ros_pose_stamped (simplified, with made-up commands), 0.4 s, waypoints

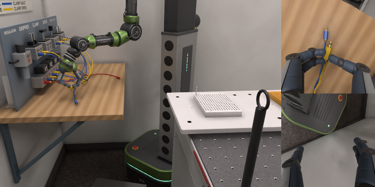R 5 -216 624, 37 16 -92, 78 48 40, 126, tips 0 -75 146, 12 74 147, -12 74 147. L 123 661 918, -22 12 -97, 47 88 1, 4, tips 0 9 126, 12 -13 131, -12 -11 131. Base. Camera -884 1323 1346, 59 -72 -37, -77 -63 -1
right_pose: {position: {x: 0.0051, y: -0.2165, z: 0.6240}, orientation: {x: 0.483, y: 0.851, z: 0.164, w: 0.124}}
right_gripper: {position: 0.1261}
right_thumb: {thumb_x: 0.0000, thumb_y: -0.0749, thumb_z: 0.1456}
right_index: {index_x: 0.0115, index_y: 0.0737, index_z: 0.1467}
right_middle: {middle_x: -0.0115, middle_y: 0.0737, middle_z: 0.1467}
left_pose: {position: {x: 0.1232, y: 0.6610, z: 0.9178}, orientation: {x: -0.239, y: -0.963, z: -0.033, w: 0.121}}
left_gripper: {position: 0.0036}
left_thumb: {thumb_x: 0.0000, thumb_y: 0.0087, thumb_z: 0.1262}
left_index: {index_x: 0.0115, index_y: -0.0132, index_z: 0.1311}
left_middle: {middle_x: -0.0115, middle_y: -0.0109, middle_z: 0.1306}
base: {forward: 0.0000, left: 0.0000, turn_left: 0.000}

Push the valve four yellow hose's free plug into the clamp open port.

right_pose: {position: {x: 0.0051, y: -0.2170, z: 0.6238}, orientation: {x: 0.483, y: 0.851, z: 0.164, w: 0.123}}
right_thumb: {thumb_x: 0.0000, thumb_y: -0.0748, thumb_z: 0.1456}
right_index: {index_x: 0.0115, index_y: 0.0736, index_z: 0.1468}
right_middle: {middle_x: -0.0115, middle_y: 0.0736, middle_z: 0.1468}
left_pose: {position: {x: 0.1388, y: 0.6038, z: 1.0068}, orientation: {x: -0.398, y: -0.911, z: -0.055, w: 0.088}}
left_gripper: {position: 0.0000}
left_thumb: {thumb_x: 0.0000, thumb_y: -0.0074, thumb_z: 0.1142}
left_index: {index_x: 0.0115, index_y: 0.0048, index_z: 0.1202}
left_middle: {middle_x: -0.0115, middle_y: 0.0053, middle_z: 0.1206}
base: {forward: 0.0002, left: 0.0002, turn_left: 0.000}
